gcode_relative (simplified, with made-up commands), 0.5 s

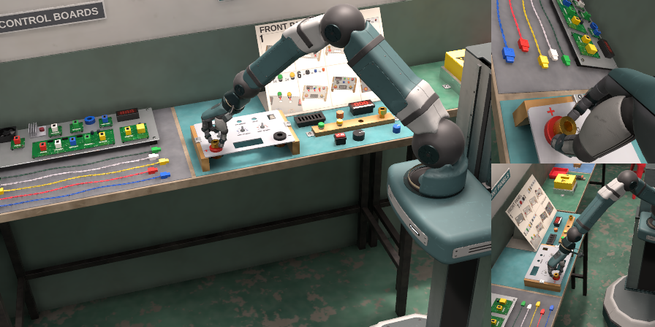R 490 -480 77, 1 0 -100, 64 -77 0, 13, tips 18 29 125, 14 69 125, 6 45 70. Base. Camera 742 1171 1117, -16 -81 -56, -97 24 -6

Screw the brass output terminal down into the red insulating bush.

G91 G1 X0.0 Y0.0 Z0.0 A0.0 B0.0 C0.0 S1.9
M100 (thumb) -15.6 10.6 -0.4
M100 (index) 16.4 -9.7 -0.1
